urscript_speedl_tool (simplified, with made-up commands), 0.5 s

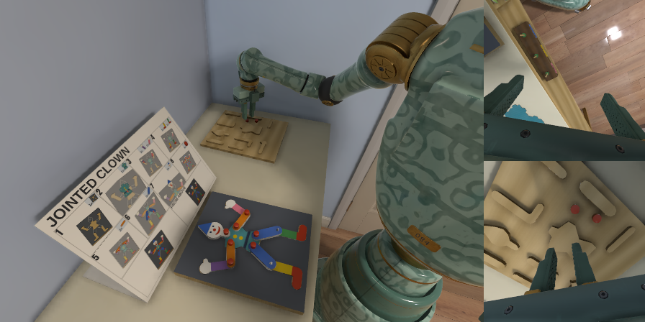R 29 523 813, -1 100 0, 84 1 54, 23. L 215 425 4, 0 100 0, 53 0 -85, 110. Base. Camera 603, 1 69 72, 100 -1 0

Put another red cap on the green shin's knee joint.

right: speedl(in_tool([0.075, 0.048, 0.051, 0.00, 0.00, -0.26]), a=5)
right: rq_move(202)
left: speedl(in_tool([0.000, 0.000, 0.000, 0.00, 0.00, 0.00]), a=5)
left: rq_move(0)
set_base([0.000, 0.000, 0.000])
